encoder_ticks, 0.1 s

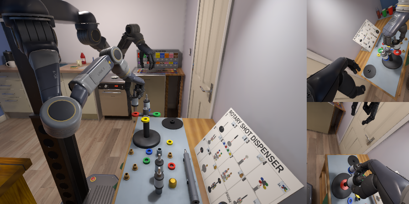R joints 46 50 -89 125 39 -79 26, 367 -34 271, -1 -1 -100, 71 70 -1, 27, tips 15 25 124, 24 66 125, 6 67 125, -10 43 56, -22 41 51. L joints 64 56 -58 123 67 -95 5, 412 203 372, 0 0 -100, -83 56 0, 44, tips 15 -17 124, 24 -76 125, 6 -76 125, -10 -40 66, -22 -39 59. Torso joints 789. Base. Camera 485 -734 565, -3 91 -42, 100 4 0
2570,2619,1032,3470,2497,1146,2342,27,15,25,124,24,66,125,6,67,125,-10,43,56,-22,41,51,2775,2686,1393,3442,2814,963,2105,44,15,-17,124,24,-76,125,6,-76,125,-10,-40,66,-22,-39,59,789,0,0,2048

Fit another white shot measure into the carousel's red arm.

2578,2610,1017,3465,2488,1159,2335,12,17,43,119,23,58,123,6,57,122,-10,43,55,-21,41,51,2775,2685,1393,3442,2814,963,2105,44,15,-17,124,24,-76,125,6,-76,125,-10,-40,66,-21,-39,58,789,0,0,2048
